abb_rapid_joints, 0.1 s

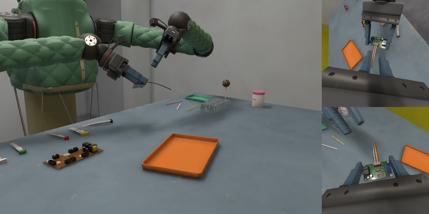R joints 74 49 -79 124 -131 47 17, 740 -30 146, 57 61 -56, 82 -49 31, 69. L joints 76 48 -70 116 95 -54 117, 730 41 210, 18 -74 -65, -74 33 -58, 20. Torso joints 574. Camera 1505 -648 303, -71 66 -24, 68 74 0
T_ROB_R: MoveAbsJ [74.2,48.8,-78.6,124.4,-130.9,46.8,17.1], vmax, fine, tool0;
T_ROB_R: g_MoveTo 68.7;
T_ROB_L: MoveAbsJ [75.9,48.3,-69.6,116.1,95.4,-53.8,117.1], vmax, fine, tool0;
T_ROB_L: g_MoveTo 19.8;
Set_torso [573.9];

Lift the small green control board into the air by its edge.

T_ROB_R: MoveAbsJ [75.1,49.4,-80.2,124.3,-127.0,41.7,9.6], vmax, fine, tool0;
T_ROB_R: g_MoveTo 58.8;
T_ROB_L: MoveAbsJ [76.6,44.8,-71.2,113.7,98.2,-57.3,121.9], vmax, fine, tool0;
